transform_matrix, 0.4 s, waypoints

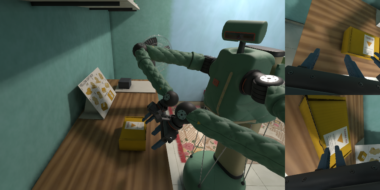R 681 31 110, 63 -24 -74, 70 -25 67, 15. L 714 267 169, 49 -32 -81, -33 -93 17, 70. Base. Camera 938 815 689, -26 -86 -44, -96 29 0
right matrix: 0.343 0.699 0.627 0.681 0.939 -0.248 -0.238 0.031 -0.011 0.671 -0.742 0.110; gripper: 0.015
left matrix: 0.807 -0.332 0.489 0.714 -0.185 -0.928 -0.324 0.267 0.561 0.171 -0.810 0.169; gripper: 0.070
base: 0.000 0.000 0.000

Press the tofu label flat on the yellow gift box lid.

right matrix: 0.344 0.853 0.393 0.710 0.939 -0.309 -0.150 0.017 -0.006 0.420 -0.907 0.106
left matrix: 0.807 -0.332 0.488 0.714 -0.186 -0.928 -0.323 0.266 0.560 0.170 -0.811 0.169
